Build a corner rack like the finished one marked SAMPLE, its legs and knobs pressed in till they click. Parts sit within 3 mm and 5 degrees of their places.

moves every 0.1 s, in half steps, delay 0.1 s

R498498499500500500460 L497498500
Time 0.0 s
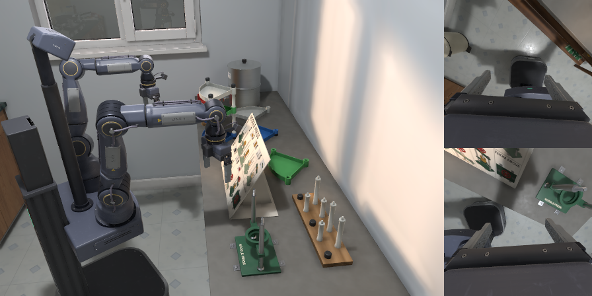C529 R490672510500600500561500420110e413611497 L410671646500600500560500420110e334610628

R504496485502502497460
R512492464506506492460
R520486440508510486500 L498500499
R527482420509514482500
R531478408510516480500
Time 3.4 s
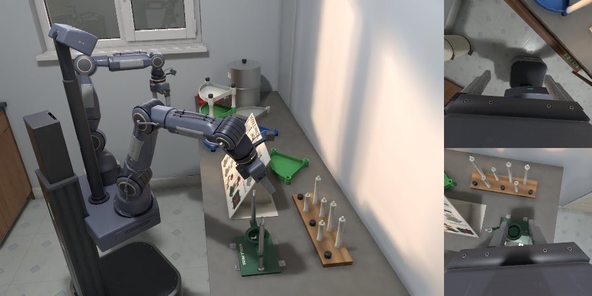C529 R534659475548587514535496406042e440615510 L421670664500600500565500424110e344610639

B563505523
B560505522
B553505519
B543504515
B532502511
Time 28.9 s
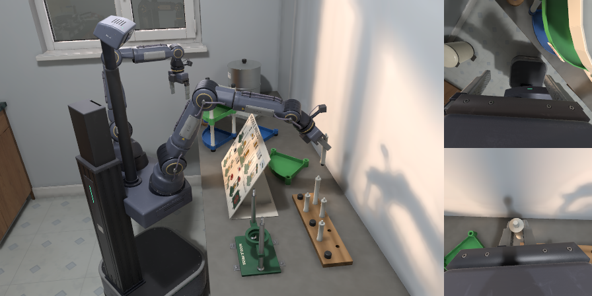C529 R597673560566573516523500403017e481616557 L438671696500600500572500430110e365610667

R479492614500486500500
R479496612502486500500
R479500612502486500500
R477502614500486500500
R477502614500486500500
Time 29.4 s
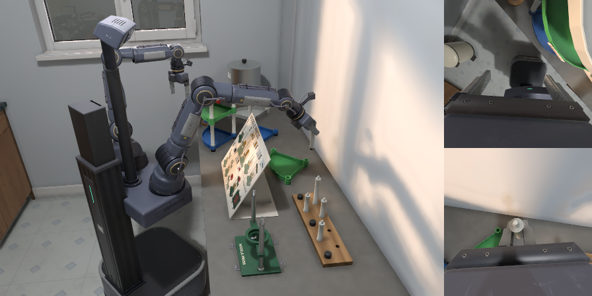C529 R592673590564573524535500406017e479614561 L438671696500600500572500430110e365610667

R475506614500486500500e505500540
R475508614500486500500
R475510612500486500500
R475512610502486500500
R473514608502488500500
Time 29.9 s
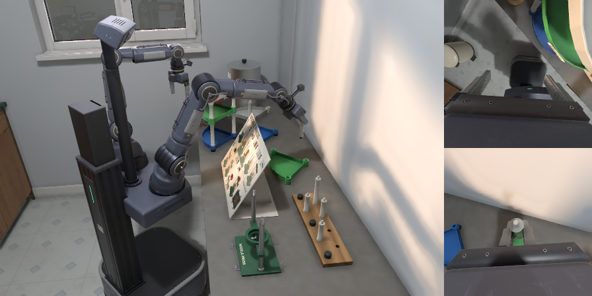C529 R586675621560573532547500412017e480615571 L438671696500600500572500430110e365610667

R473516610500488498500
R473520612500486498500
R473522610500486500500
R473524606500486500500
R471526610500486500500
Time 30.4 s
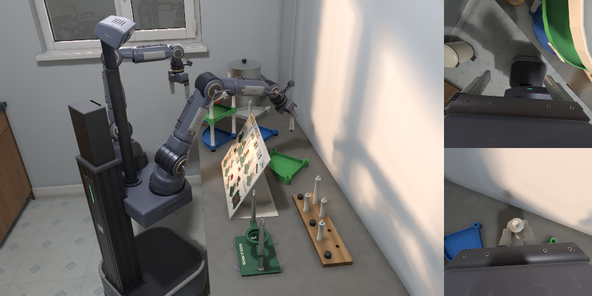C529 R580681650556573539557500418017e483618584 L438671696500600500572500430110e365610666

R471530608500486500500
R471532608502486500500
R471536604502488500500
R471538602500488500500
R471540600500486500500
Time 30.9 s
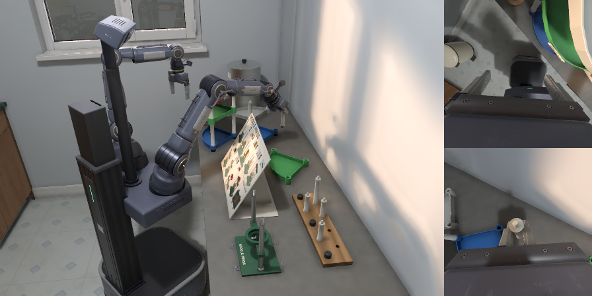C529 R573690679551573545567500425017e486625600 L438671696500600500572500430110e365610666

R475540592500486498500
R481532570502490498500
R483524552502492500500
R490510524
R496502506
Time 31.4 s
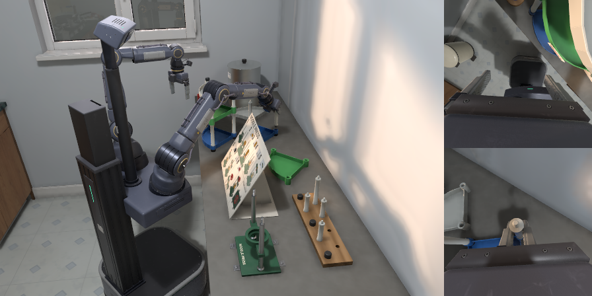C529 R567699699546573550573500432017e488635613 L438671696500600500572500430110e365610666

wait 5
R500498496
hold
hold
hold
R500512502498500500500
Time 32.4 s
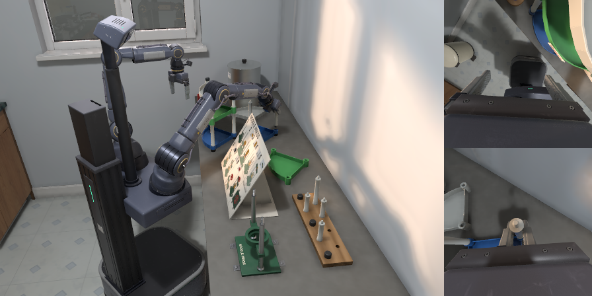C529 R568699699546573550574500432017e489636613 L438671696500600500572500430110e365610666

R502528504498500502500
R504534502
R502526498
R498524498
R498522500
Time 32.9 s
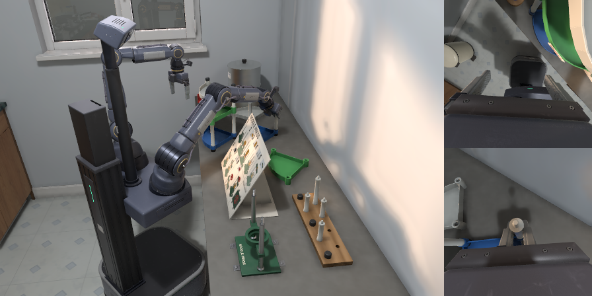C529 R568706699546574550574500432017e490639615 L438671696500600500572500430110e365610666

R498522498
R498530498
R498534498
R498536500
hold
R498534500
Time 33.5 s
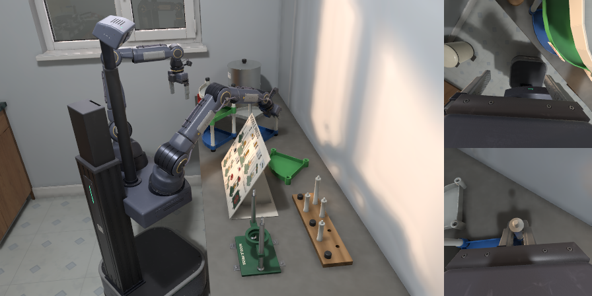C529 R568706699547572551573500432017e490639615 L437671696500600500572500430110e365610667

R498522500
R498508500
R498500500
R498494498
hold
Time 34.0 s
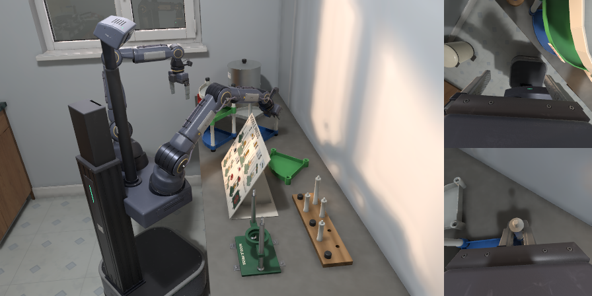C529 R568706700546574550573500432017e490639615 L438671696500600500572500430110e365610667

hold
hold
hold
R498498500
R498502500500500500519
hold
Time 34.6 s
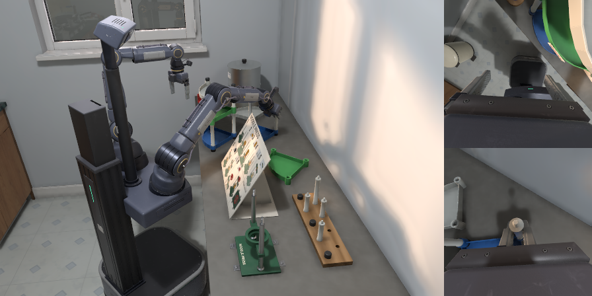C529 R568706700546574550574500432017e490639615 L438670696500600500572500430110e365610666

hold
R498500498
hold
hold
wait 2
R486476482
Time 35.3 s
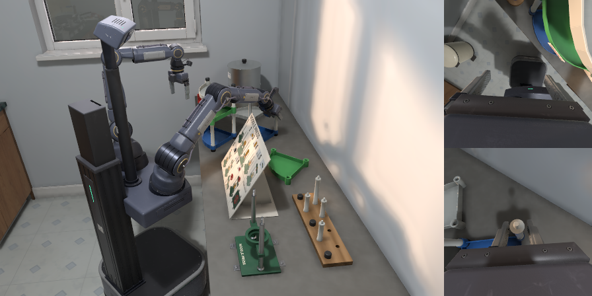C529 R568706700546574550574500432036e490639615 L438671696500600500572500430110e365610666

R472454466
R463434450
R467432438498500502506
R489440420494498506500
R513456408490496508500
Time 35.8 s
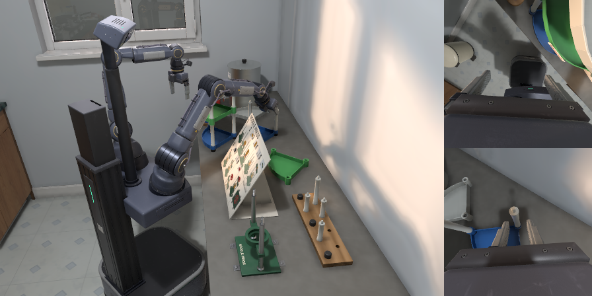C529 R561693688545574549574500432036e484627606 L437671696500600500572500430110e365610666

R527464398490498510500
R527466394490498510500
R525468392490500508500
R523470390490502508500
R521474388490504508500
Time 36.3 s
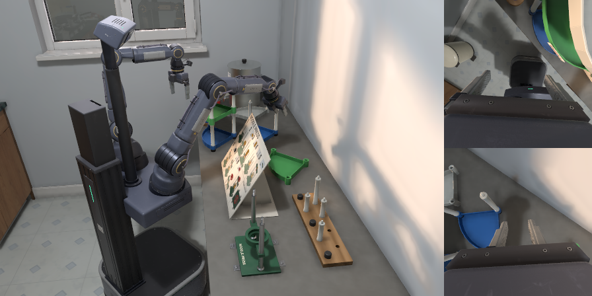C529 R568684661538582543575500433042e486621589 L438671696500600500572500430110e365610666

R519478392490504508500
R519478390490504508500
R517480388492506508500
R515484386492508508500
R513486386492508508500
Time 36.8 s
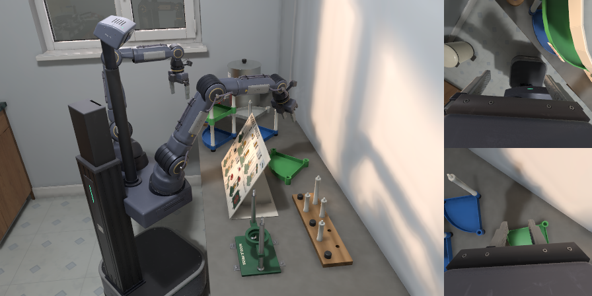C529 R573679632534588535572500430042e485618575 L438671696500600500572500430110e365610666

R513488384492508506500
R511490384494510506500
R507494386494510506500
R507496384494510506500
R505500384494510506500
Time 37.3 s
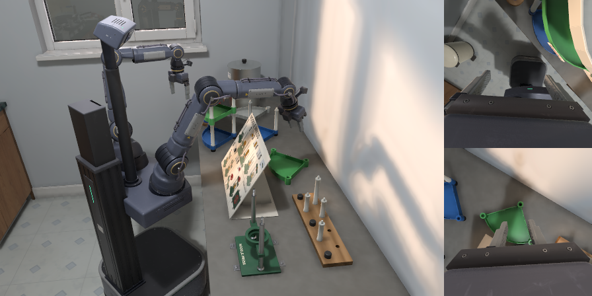C529 R576676601531591527566500425042e483616566 L438671696500600500572500430110e365610667

R505504386496510504500
R505506384496512504500
R503508386496510504500
R503512388498508502500
R503518388498508502500
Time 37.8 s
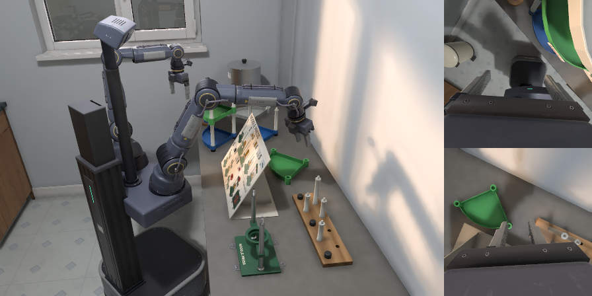C529 R578678571529593521559500419042e482617559 L438671696500600500572500430110e365610667

R503524392498506502500
R505530394498504500500
R505538398500500498500
R505540408502496496500
R507540430502492496500
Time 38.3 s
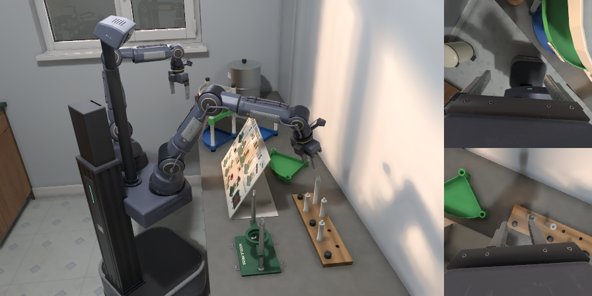C529 R579687542529594520556500417042e487620554 L438671696500600500572500430110e365610667

R505534454502490496500
R502520476e516514496
hold
R498496502
hold
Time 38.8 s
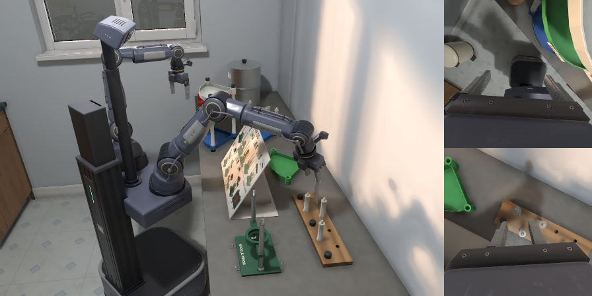C529 R581693534530593523560500420042e492625551 L438671696500600500572500430110e365610667

hold
hold
hold
R496498502
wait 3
R504518506
